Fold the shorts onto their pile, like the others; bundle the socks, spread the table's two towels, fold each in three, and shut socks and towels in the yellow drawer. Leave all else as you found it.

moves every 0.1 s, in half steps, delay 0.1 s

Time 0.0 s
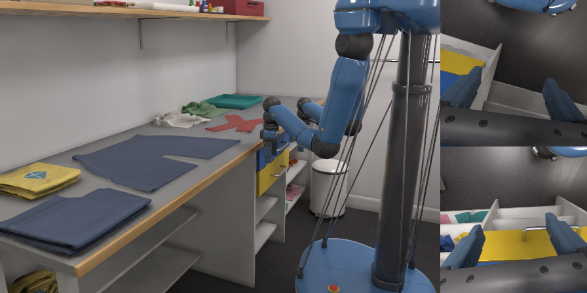C517 R605650729500600500467500406094e642602659 L553633640500600500467500406094e594599576

hold
E509498
E533491
E566483
E599475
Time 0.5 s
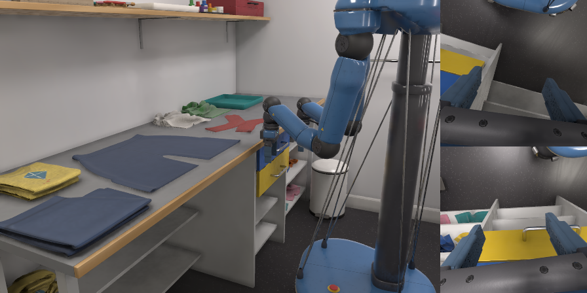C517 R605650729500600500467500406094e642602659 L553633640500600500467500406094e594599576

E623469
E633466
E627467
E606473
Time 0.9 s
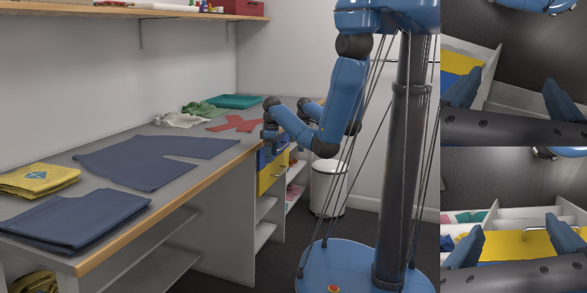C517 R605650729500600500467500406094e642602659 L553633640500600500467500406094e594599576

E573481
hold
hold
hold
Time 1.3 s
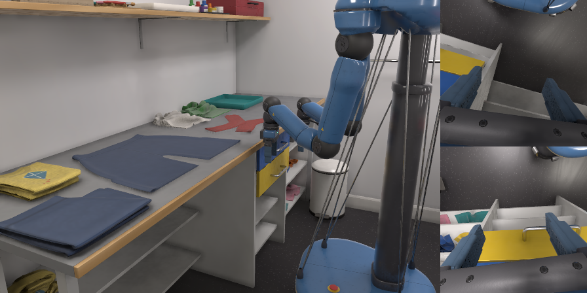C517 R605650729500600500467500406094e642602659 L553633640500600500467500406094e594599576

hold
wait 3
E508499
E532496
E564491
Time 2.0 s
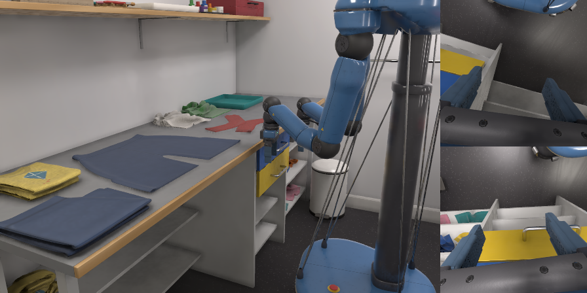C517 R605650729500600500467500406094e642602659 L553633640500600500467500406094e594599576

E595486
E613483
E614483
E595486
